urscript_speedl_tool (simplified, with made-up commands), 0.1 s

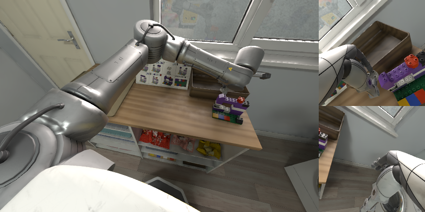R 593 285 105, 0 100 0, 63 0 78, 104, tips 9 -10 133, 25 112 135, 7 113 135, -11 113 131. L 353 377 457, -1 100 -1, -33 -1 -94, 13, tips 16 -30 122, 18 -71 124, 7 -49 68, -11 -46 61. Base. Head 24 48. Camera 533, 0 74 67, 100 0 0

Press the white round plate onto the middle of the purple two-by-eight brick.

right: speedl(in_tool([0.000, 0.000, 0.000, 0.00, 0.00, 0.00]), a=5)
right: rq_move(0)
right: set_thumb([0.000, 0.000, 0.000])
right: set_index([0.000, 0.000, 0.000])
right: set_middle([0.000, 0.000, 0.000])
right: set_ring([0.000, 0.000, 0.000])
left: speedl(in_tool([0.168, 0.005, 0.051, 0.00, 0.00, 0.00]), a=5)
left: rq_move(255)
left: set_thumb([0.000, 0.000, 0.000])
left: set_index([0.000, 0.010, 0.000])
left: set_middle([0.000, 0.000, 0.000])
left: set_ring([0.000, 0.000, 0.000])
set_base([0.000, 0.000, 0.00])
set_head([0.00, 0.00])
